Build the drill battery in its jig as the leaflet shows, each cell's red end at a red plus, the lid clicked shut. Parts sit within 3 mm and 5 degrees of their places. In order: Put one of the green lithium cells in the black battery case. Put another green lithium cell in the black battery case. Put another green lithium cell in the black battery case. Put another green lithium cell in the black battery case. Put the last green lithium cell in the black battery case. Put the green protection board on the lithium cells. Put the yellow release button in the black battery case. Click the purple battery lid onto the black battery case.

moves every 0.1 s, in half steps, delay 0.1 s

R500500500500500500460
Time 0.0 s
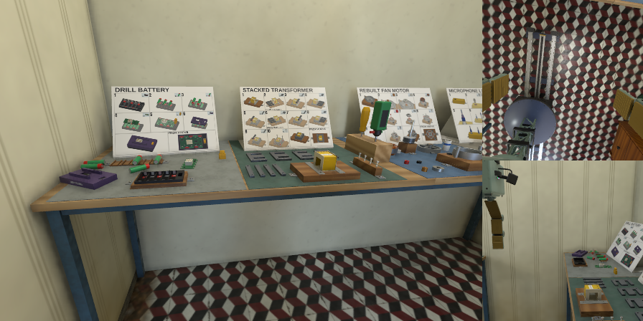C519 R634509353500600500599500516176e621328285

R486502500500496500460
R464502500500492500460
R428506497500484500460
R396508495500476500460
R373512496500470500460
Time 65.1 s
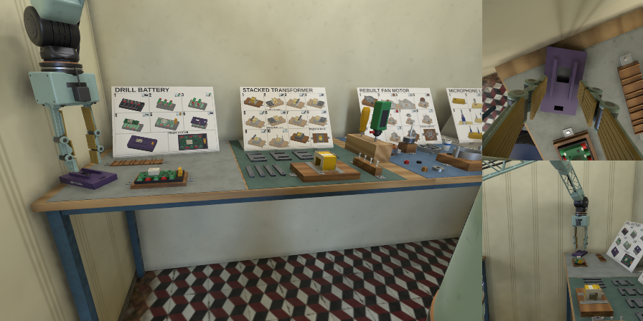C519 R384556407500600500534500594058e461394361

R500534500
R500538500
R500524500
hold
hold
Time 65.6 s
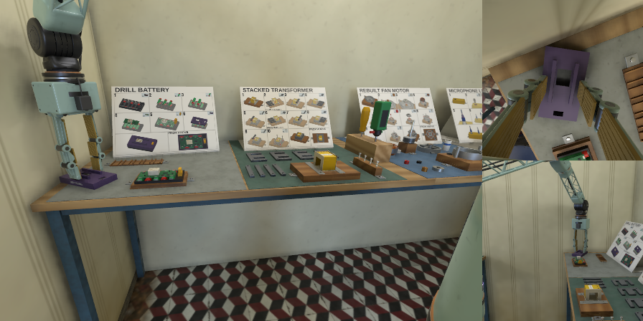C519 R384562407500600500534500594058e459398363

R500500500
R500502500500502500476
R500502500
R500500500500500500500
hold
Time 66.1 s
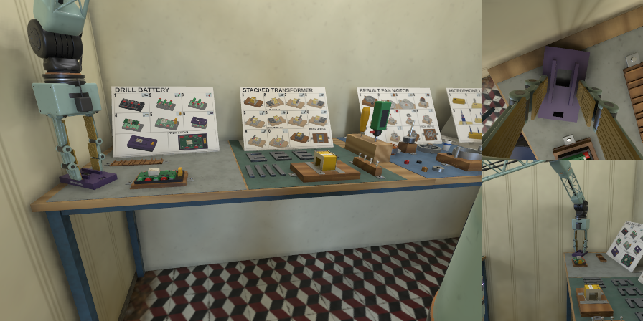C519 R384562407500600500534500594045e459398362

hold
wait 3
R500482500
R504460500
R526432499500494500500
R552424500500486500500
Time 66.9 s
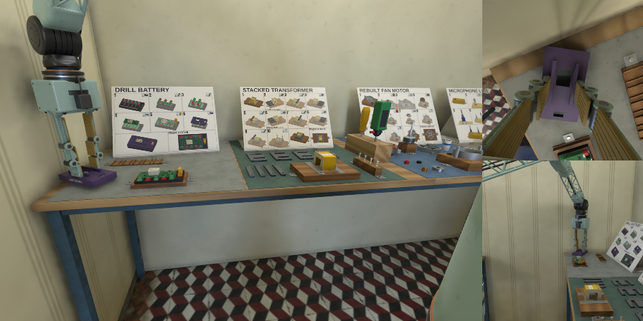C519 R385557407499600500534500594045e462392361

R587446501498478500500
R611476502496472500500
R625498501496468498500
R627498500497468496500
R625500499497468496500
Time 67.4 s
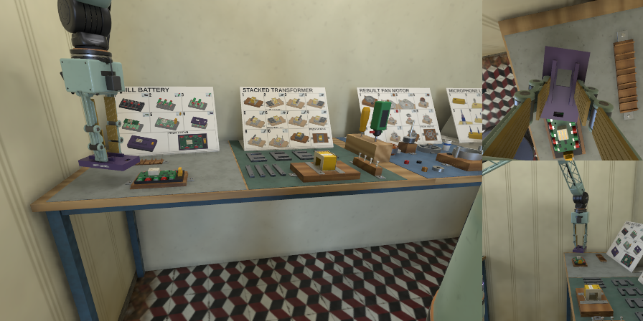C519 R410548407497600500511500599045e477372364

R623504501497468496500
R617510500497470496500
R601520500497474496500
R563532500497484496500
R522534501
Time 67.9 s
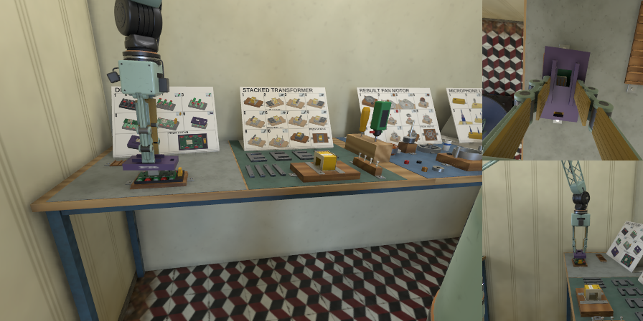C519 R438551407497600498485501599045e487365371

R502524500
hold
hold
hold
hold
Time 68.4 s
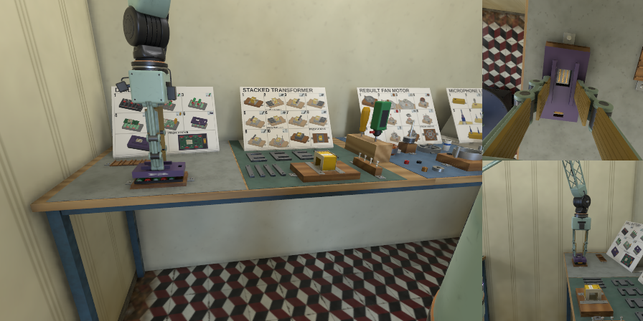C519 R439555407499600497484502599045e486368372

R500504500
R498510500
R500512502
R500512502
R500508502
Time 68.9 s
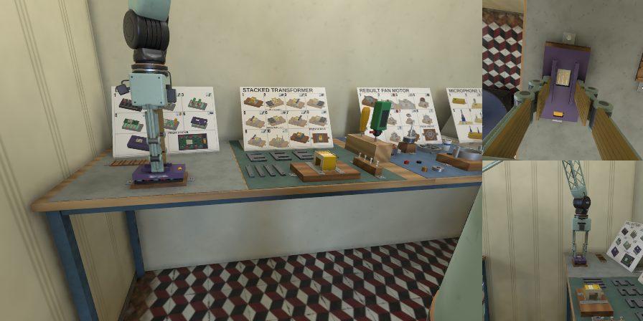C519 R439557407499600497484503599045e485370373

R498506500
R498502498
R497504494502500500500
R497506494504500500500
R499506496506500499500
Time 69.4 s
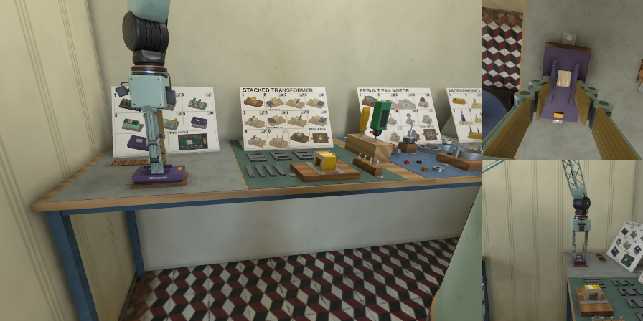C519 R439558407499600499484501599045e484370372

hold
hold
hold
R502508500
R502512502
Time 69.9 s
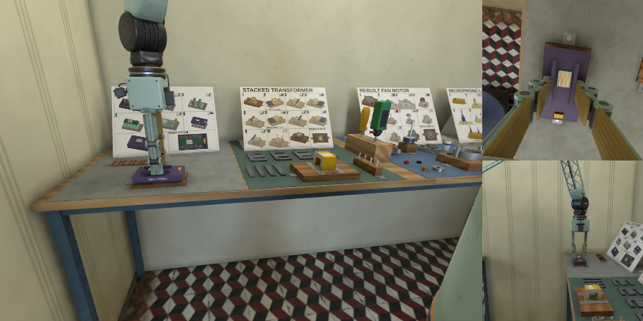C519 R439558407500600500484500599045e483370371

R502516502
R502520502
hold
hold
R502510500
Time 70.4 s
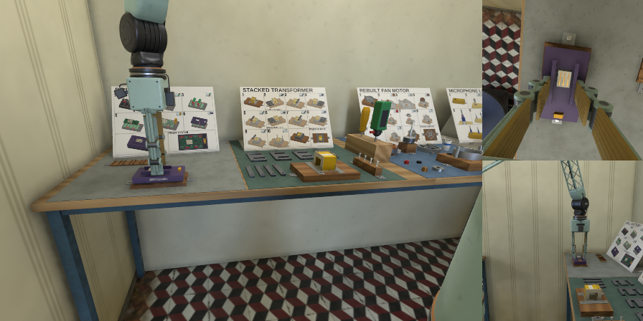C519 R439559407499600500484500599045e483371371

R502504500
R502502500
hold
hold
R500502500500500500514
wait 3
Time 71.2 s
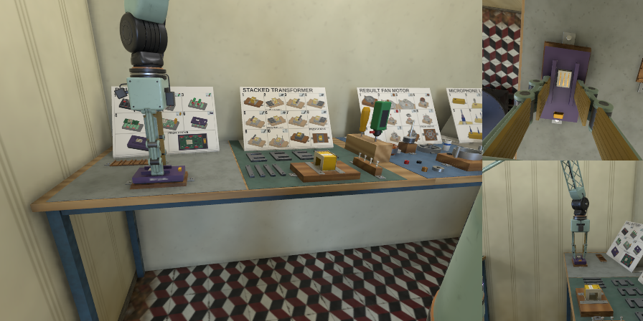C519 R439559407500600500484500599048e483370371

hold
hold
R500500500
R500486500
R500466500
R500440500
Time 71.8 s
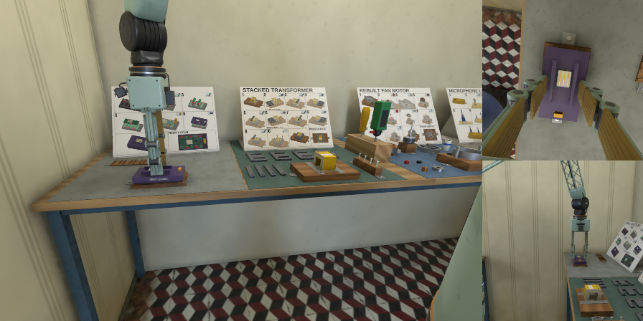C519 R439556407499600500484500599059e485368370

R500424500
R500416500
R502420500
R500438500
R500460500
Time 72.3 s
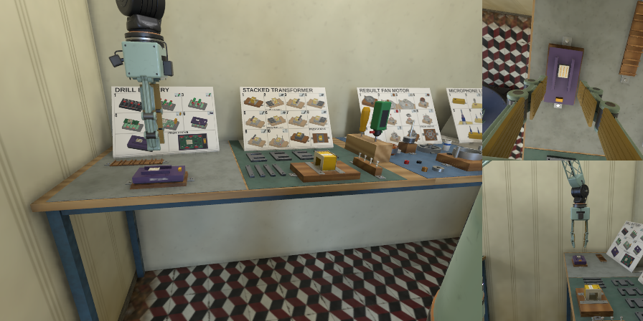C519 R439536407499600501484499599059e493355364

R500482500
hold
hold
R498500500
hold
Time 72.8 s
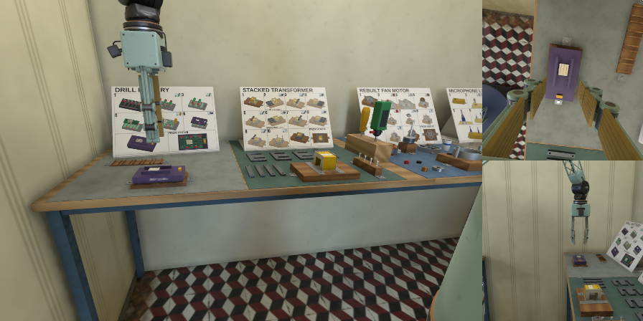C519 R439534407499600500484500599059e493354363

hold
hold
hold
hold
hold
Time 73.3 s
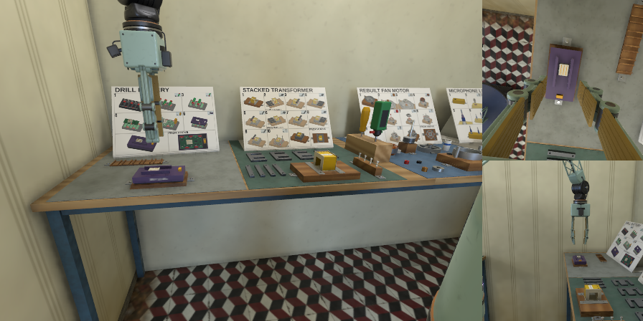C519 R439534407499600500484500599059e493354363

hold
hold
hold
hold
hold
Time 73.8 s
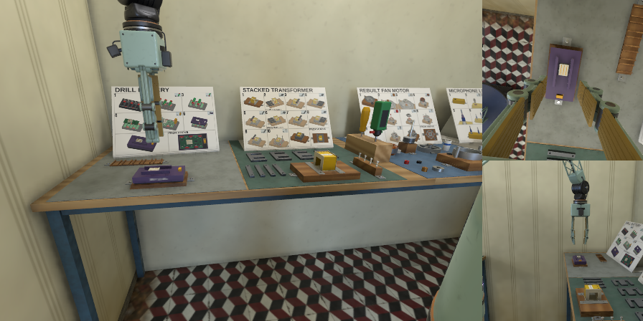C519 R439534407499600500484500599059e493354363

done
